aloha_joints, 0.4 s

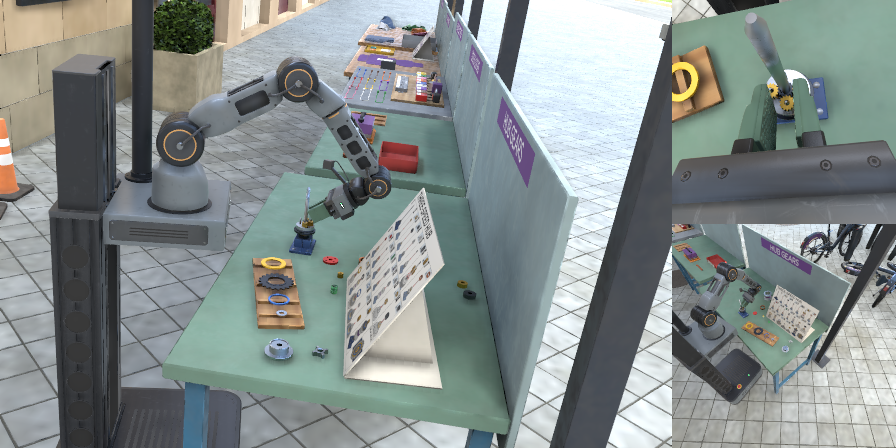R joints -2 51 92 11 91 8, 409 51 954, -79 16 -59, 19 98 1, 19. Torso joints 578. Base. Camera 227 -1645 1617, 13 92 -37, 99 -10 11
[-0.041, 0.894, 1.598, 0.197, 1.581, 0.135, 0.20, 0.578, 0.000, 0.000, 0.000]

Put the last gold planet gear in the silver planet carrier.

[-0.024, 0.917, 1.470, 0.142, 1.690, 0.108, 0.29, 0.578, 0.000, 0.000, 0.000]
